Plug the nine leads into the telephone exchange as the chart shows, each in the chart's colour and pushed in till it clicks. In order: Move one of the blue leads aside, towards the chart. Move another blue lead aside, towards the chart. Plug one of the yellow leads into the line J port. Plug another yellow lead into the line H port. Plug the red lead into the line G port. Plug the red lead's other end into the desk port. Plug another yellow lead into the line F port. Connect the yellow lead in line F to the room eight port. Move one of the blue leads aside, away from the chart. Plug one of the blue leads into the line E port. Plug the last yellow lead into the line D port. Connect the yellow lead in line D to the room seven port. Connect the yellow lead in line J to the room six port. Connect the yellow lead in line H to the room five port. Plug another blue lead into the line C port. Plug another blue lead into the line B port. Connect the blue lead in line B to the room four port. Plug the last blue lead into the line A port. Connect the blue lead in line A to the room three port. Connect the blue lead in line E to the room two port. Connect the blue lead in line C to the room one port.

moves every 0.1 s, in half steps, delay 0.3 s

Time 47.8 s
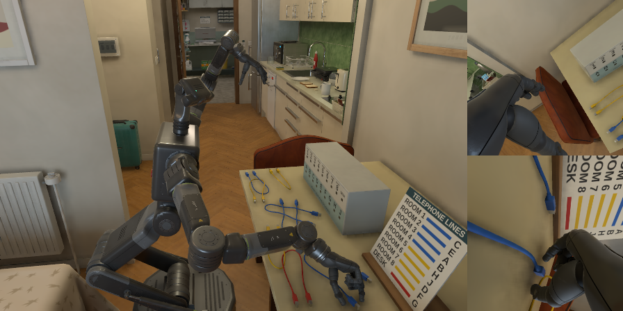C524 R575691412514565426598500518027t515518625i515575626m506544574r490541565l478540558e472646417 L517575631500600500401500490096t515512623i521394624m504394625r487393622l472396602e458584668

R499442494541500508500t500506500i500494500
R500448496545500508500
R500460496538500507500i500493500
R499470498528500505500t500505500
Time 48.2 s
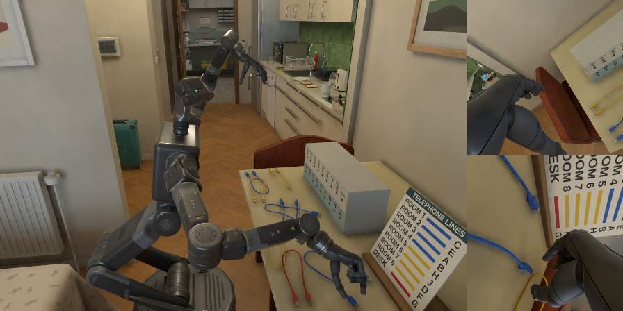C524 R575681412512576436598500518027t515518625i515575626m506544574r490540566l479539560e471641416 L517575631500600500401500490096t515512623i521394624m504394625r487393622l472396602e458584668

R498482501517500502500t501507498i501491498l500500499
Rt500502500i500499500
hold
Rt499498501
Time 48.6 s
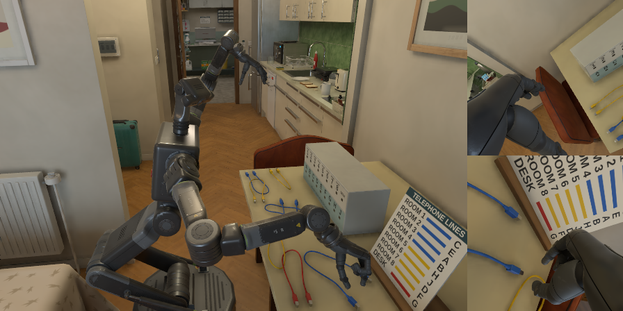C524 R575674412508589456598500518017t515524625i515568626m506544574r490540566l479539560e472640416 L517575631500600500401500490096t515512623i521394624m504394625r487393622l472396602e458584668

Ri500501500
hold
Rt500501500
R499494503
hold
